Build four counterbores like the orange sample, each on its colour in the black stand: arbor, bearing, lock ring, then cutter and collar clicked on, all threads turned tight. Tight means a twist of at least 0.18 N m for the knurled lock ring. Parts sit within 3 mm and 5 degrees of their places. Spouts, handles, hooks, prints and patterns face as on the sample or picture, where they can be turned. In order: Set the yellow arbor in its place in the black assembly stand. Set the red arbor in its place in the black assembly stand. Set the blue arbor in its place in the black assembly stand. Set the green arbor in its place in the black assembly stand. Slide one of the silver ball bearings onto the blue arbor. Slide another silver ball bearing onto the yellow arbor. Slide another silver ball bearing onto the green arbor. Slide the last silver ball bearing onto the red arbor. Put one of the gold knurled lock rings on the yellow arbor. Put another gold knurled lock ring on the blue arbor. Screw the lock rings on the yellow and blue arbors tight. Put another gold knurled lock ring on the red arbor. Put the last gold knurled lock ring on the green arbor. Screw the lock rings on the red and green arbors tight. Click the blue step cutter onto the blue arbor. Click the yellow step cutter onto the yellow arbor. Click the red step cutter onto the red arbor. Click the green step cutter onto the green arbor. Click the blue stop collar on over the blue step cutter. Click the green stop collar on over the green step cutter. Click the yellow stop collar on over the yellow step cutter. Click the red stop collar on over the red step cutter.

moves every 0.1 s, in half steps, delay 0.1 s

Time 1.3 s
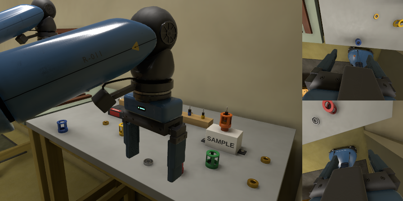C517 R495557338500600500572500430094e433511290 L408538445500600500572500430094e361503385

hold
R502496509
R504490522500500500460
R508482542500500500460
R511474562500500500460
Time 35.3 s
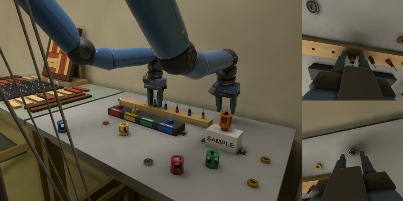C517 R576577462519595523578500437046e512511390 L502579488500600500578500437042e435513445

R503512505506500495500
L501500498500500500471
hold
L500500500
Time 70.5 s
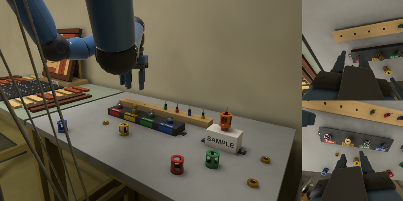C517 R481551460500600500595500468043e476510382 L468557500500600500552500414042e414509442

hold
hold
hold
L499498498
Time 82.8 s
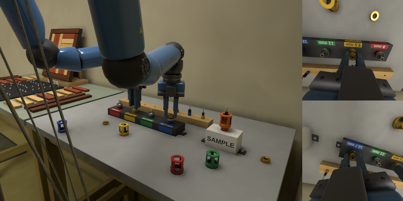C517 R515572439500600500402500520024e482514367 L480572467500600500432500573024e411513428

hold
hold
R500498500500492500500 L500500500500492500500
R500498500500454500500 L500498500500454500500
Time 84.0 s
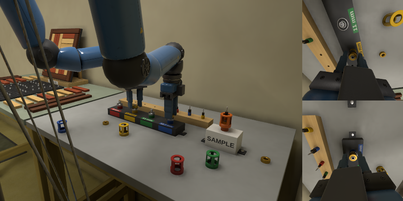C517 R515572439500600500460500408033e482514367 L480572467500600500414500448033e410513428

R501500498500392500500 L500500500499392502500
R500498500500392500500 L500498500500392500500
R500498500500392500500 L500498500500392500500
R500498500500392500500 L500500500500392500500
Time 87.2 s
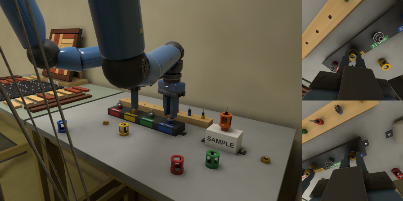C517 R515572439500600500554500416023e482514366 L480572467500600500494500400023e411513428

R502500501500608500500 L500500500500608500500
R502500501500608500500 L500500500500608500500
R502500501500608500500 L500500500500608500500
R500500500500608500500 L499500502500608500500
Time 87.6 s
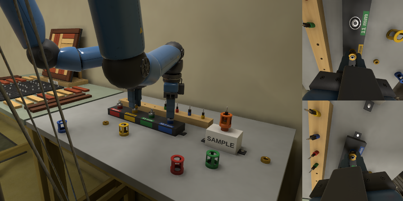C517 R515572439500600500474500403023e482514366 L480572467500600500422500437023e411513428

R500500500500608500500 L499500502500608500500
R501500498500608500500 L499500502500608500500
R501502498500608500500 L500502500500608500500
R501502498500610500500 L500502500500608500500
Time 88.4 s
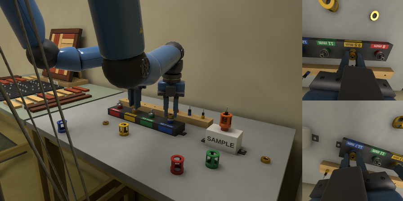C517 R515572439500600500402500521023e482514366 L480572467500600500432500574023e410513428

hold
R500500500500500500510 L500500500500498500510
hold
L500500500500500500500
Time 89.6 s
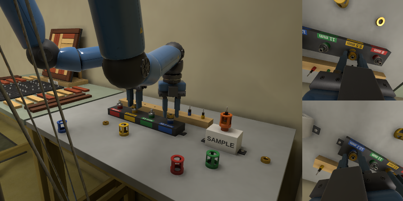C517 R515572439500600500401500487033e482514366 L480573467500600500412500548033e410513428

R500500500500392500500 L500500500500392500500
R498500499500392500500 L500500500500392500500
R498498499500392500500 L500500500500392500500
R500498500500392500500 L500498500500392500500
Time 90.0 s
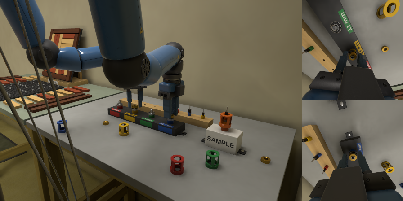C517 R515572439500600500443500418033e482514366 L480572467500600500406500467033e411513428

R500500500500392500500 L500498500500390500500
R500500500500392500500 L500500500500390500500
R500500500500392500500 L500500500500392500500
R500500500500392500500 L500500500500392500500
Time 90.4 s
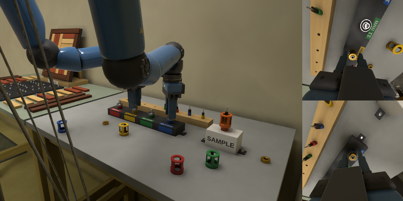C517 R515572439500600500523500403033e482514366 L480572467500600500462500408033e411513428

R500500500500390500500 L500498500500392500500
R500498500500390500500 L499498498500392500500
R500498500500392500500 L501500498500392500500
R500498500500392500500 L500500500500392500500
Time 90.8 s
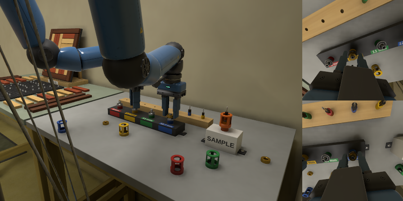C517 R515572439500600500588500452033e482514366 L480572467500600500543500410033e411513428

R501500498500392500500 L500498500500392500500
R500500500500392500500 L500500500500390500500
R498500499500392500500 L500500500500390500500
R500500500500392500500 L500498500500392500500
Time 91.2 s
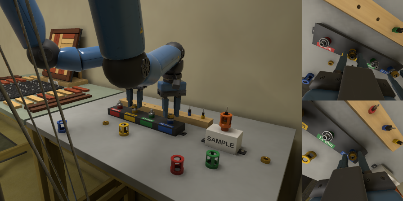C517 R515572439500600500595500532033e482514367 L480572467500600500596500471033e411513428

R500500500500392500500 L500498500501392498500
R500498500501390498500 L500500500501392498500
R500498500501390498500 L498500499500392500500
R498500499500392500500 L498500499500392500500
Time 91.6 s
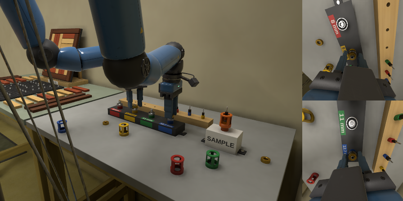C517 R515572439500600500539500592033e482514367 L480572467500600500586500552033e411513428

R500500500500392500500 L500500500500392500500
R500500500500392500500 L500500500500392500500
R501498498500392500500 L500498500500390500500
R500498500500398500500 L500498500500398500500
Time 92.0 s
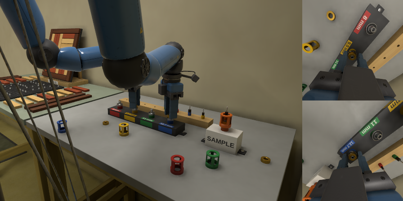C517 R515572439500600500458500591033e482514366 L480572467500600500519500598033e411513428

R500500500500438500500 L500500500500438500500
R500500500500480500500
L500498500500498500500
R500500500500500500467 L500498500500500500467
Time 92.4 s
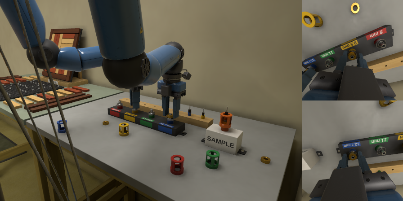C517 R515572439500600500420500560033e482514367 L480572467500600500471500596033e411513428

hold
hold
R498498499
hold
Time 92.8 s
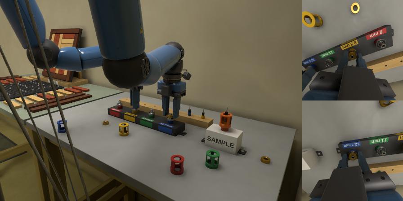C517 R515572439500600500420500560028e482514367 L480572467500600500471500596024e411513428

hold
R500498500500508500500 L500500500500508500500
R500498500500546500500 L500500500500546500500
R500500500500588500500 L500500500500588500500
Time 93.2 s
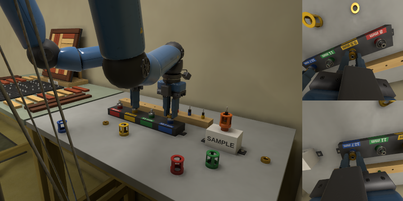C517 R515572439500600500422500562023e482514366 L480572467500600500473500596024e411513428

R500500500500606500500 L500500500500606500500
R500500500500608500500 L500500500500608500500
R500500500500608500500 L500500500500608500500
R500500500500608500500 L500500500500608500500
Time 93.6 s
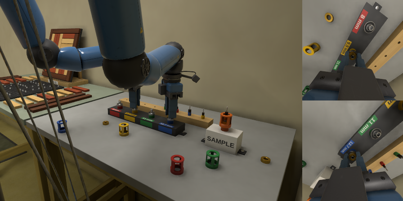C517 R515572439500600500485500599023e482514367 L480572467500600500545500589024e411513428

R500500500500608500500 L499500502500608500500
R500500500500610500500 L499500502500610500500
R500500500500610500500 L499502502500610500500
R500500500500608500500 L499502502500608500500
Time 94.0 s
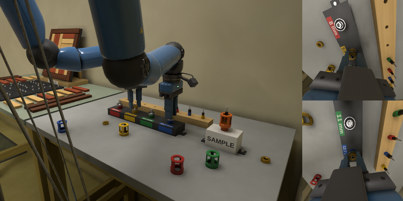C517 R515572439500600500555500584023e482514367 L480572467500600500593500536024e411513428

R500500500500608500500 L499502502500608500500
R499500502500608500500 L499502502500608500500
R499500502500608500500 L500502500500608500500
R500500500500610500500 L500502500500610500500
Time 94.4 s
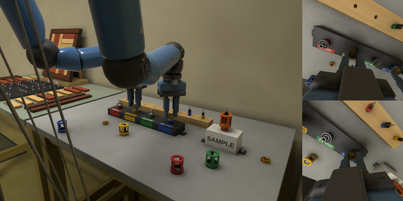C517 R515572439500600500600500506023e482514367 L480572467500600500584500446024e411513428

R500500500500610500500 L500502500500608500500
R502500501500608500500 L500502500500608500500
R502500501500608500500 L500502500500610500500
R502500501500608500500 L502502501500610500500
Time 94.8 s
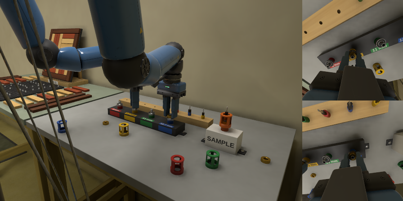C517 R515572439500600500571500429023e482514366 L480572467500600500516500401024e411513428

R502500501500608500500 L500502500500608500500
R502500501498610499500 L500502500500608500500
R502500501498610499500 L500502500500608500500
R502500501500608500500 L500502500500608500500
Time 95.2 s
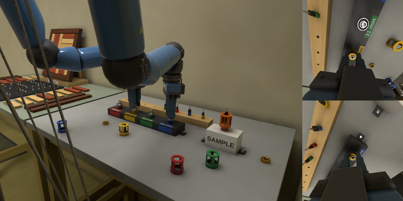C517 R515572439500600500495500400023e482514367 L480572467500600500438500422024e411513428

R502500501501608498500 L500502500500610500500
R502500499500610500500 L500502500500610500500
R501500498500610500500 L500502500500608500500
R501500498498608499500 L500502500500608500500
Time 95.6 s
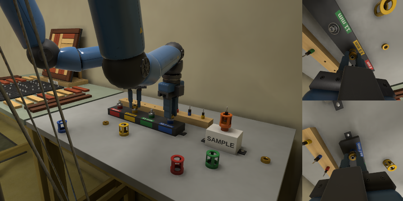C517 R515572439500600500430500429023e482514366 L480572467500600500401500484024e411513428

R501500498498608499500 L500502500500610500500
R501500498498602499500 L500502500500602500500
R501500498500562500500 L500502500500562500500
R501500498500520500500
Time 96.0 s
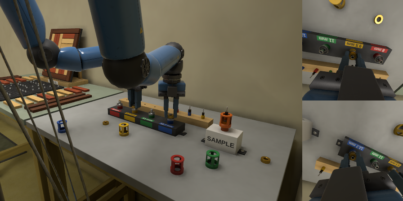C517 R515573439500600500401500513023e482514367 L480572467500600500427500568024e411513428

hold
L500502500500500500500
hold
R501500498498500499510 L500502500500500500510
hold
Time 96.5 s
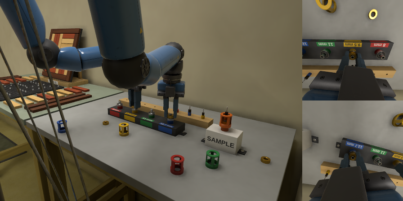C517 R515573439500600500402500522023e482514366 L480572467500600500434500575024e411513428

hold
hold
hold
hold
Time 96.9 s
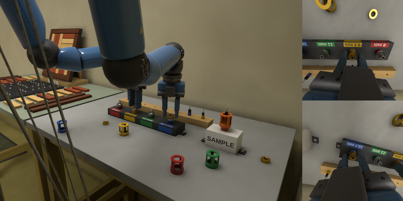C517 R515573439500600500403500522033e482514366 L480573467500600500434500575034e411513428

R498500499500492500500 L498500499500492500500
R499500502500454500500 L498500499500452500500
R499500502500412500500 L500498500500412500500
R500498500500394500500 L500498500500396500500
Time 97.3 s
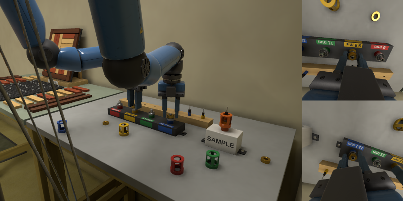C517 R515573439500600500400500507033e482514367 L480573467500600500423500564034e411513428

R501500498500392500500 L500498500500392500500
R500500500500392500500 L500500500500390500500
R500498500499392502500 L500500500500392500500
R500498500499390502500 L500498500500392500500
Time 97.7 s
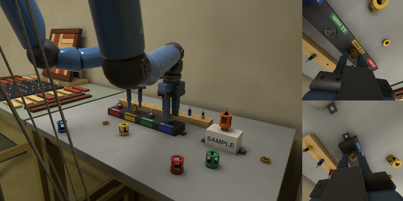C517 R515573439500600500427500432033e482514366 L480573467500600500401500487034e411513428

R500500500500392500500 L500498500500392500500
R498500499500392500500 L501500498500392500500
R498498499500392500500 L501500498500390500500
R500498500500392500500 L500500500500390500500
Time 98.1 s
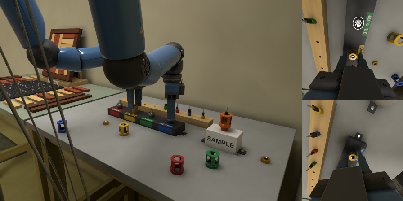C517 R515573439500600500502500400033e482514367 L480573467500600500443500418034e411513428

R500500500500392500500 L500498500500392500500
R500500500500390500500 L498498499500392500500
R500500500500390500500 L498500499500392500500
R500498500500392500500 L500500500500392500500
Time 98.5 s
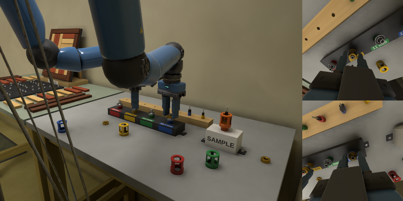C517 R515572439500600500576500435033e482514367 L480572467500600500523500403034e410513428

R500498500500392500500 L500500500500392500500
R501500498500392500500 L500498500500392500500
R501500498500392500500 L500498500500392500500
R500498500500392500500 L500498500500392500500
